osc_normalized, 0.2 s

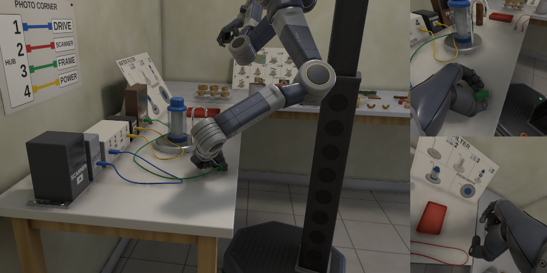R 394 -280 309, 0 0 -100, 100 0 0, 17, tips 17 24 106, 17 70 107, 6 44 74, -10 40 66, -21 39 60. L 182 368 19, -29 -53 -80, -87 49 -1, 24, tips 15 -27 125, 24 -67 125, 7 -66 125, -10 -41 66, -22 -39 60. Base. Camera -127 1227 433, 36 -87 -33, -92 -39 2

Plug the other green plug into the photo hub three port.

[-0.001, -0.002, 0.000, 0.000, 0.000, 0.000, 0.64, 0.000, 0.000, 0.000, 0.000, 0.000, 0.000, 0.000, 0.000, 0.000, 0.000, 0.000, 0.000, 0.000, 0.000, 0.000, 0.000, 0.003, 0.001, 0.005, 0.008, -0.002, 0.49, 0.000, 0.000, 0.000, 0.000, 0.000, 0.000, 0.000, 0.000, 0.000, 0.000, 0.000, 0.000, 0.000, 0.000, 0.000, 0.000, 0.000, 0.000]
